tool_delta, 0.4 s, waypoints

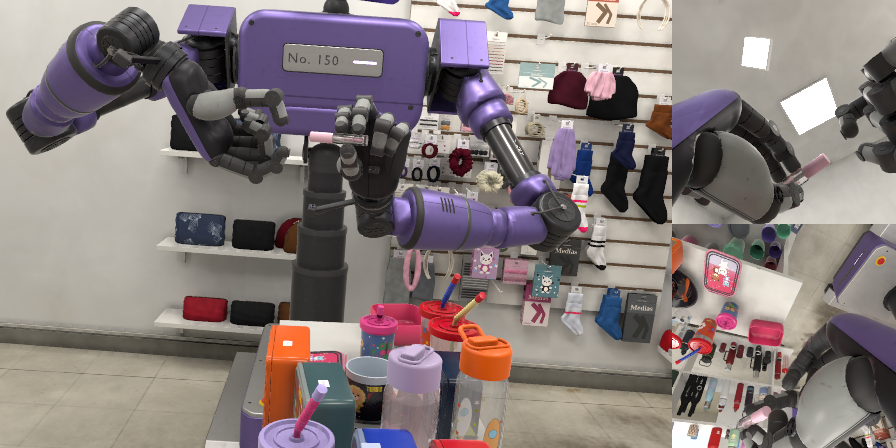R -80 87 1193, 98 1 -18, 5 95 31, 19, tips 29 50 195, 29 114 198, 11 76 129, -17 71 115, -38 69 104. L 30 85 1184, -17 -11 -98, -2 99 -11, 14, tips 27 -61 217, 41 -101 219, 11 -101 218, -18 -75 98, -39 -73 89. Camera 455, 1 20 98, 100 -7 0

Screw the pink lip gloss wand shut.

R500500492500499500501t500499500i500499500m500500501r500500499l501500501 L500500500500500500486t500487496i499506498m500507497r500500500l501501500
